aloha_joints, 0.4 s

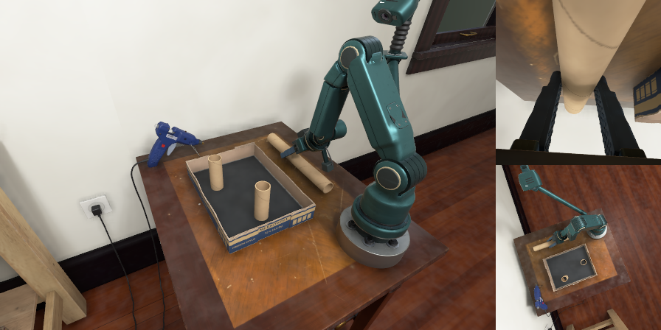R joints 38 33 139 8 -36 -1, 237 -261 630, 49 -49 -72, 71 70 1, 34. Camera 156 452 1108, 24 -76 -60, -95 -30 1
[0.665, 0.574, 2.423, 0.145, -0.623, -0.022, 0.43]

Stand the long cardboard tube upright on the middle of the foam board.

[0.607, 0.228, 2.467, 0.415, -0.421, 0.172, 0.39]
